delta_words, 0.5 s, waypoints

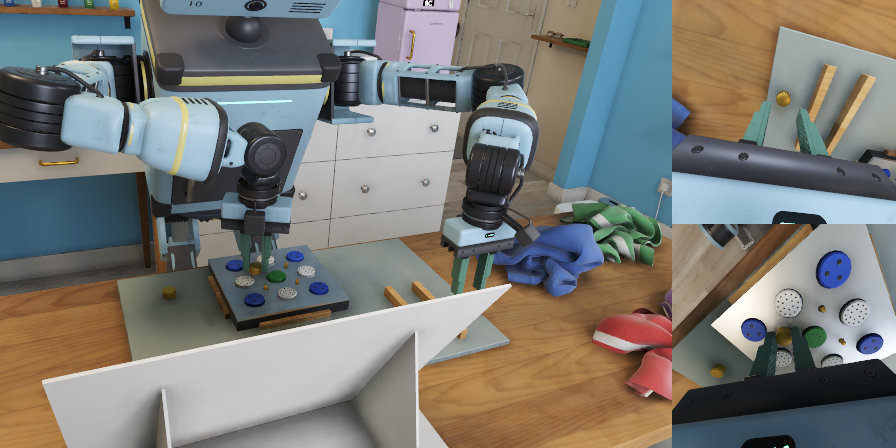R -99 507 847, -1 100 0, 100 1 1, 20. L 262 496 805, 1 100 -1, -91 1 -42, 35. Base. Camera 557, 4 44 90, 100 -8 0

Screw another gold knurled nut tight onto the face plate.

R right 0 tipaway 0 open 11 L down 1 tipleft 1 B500500500
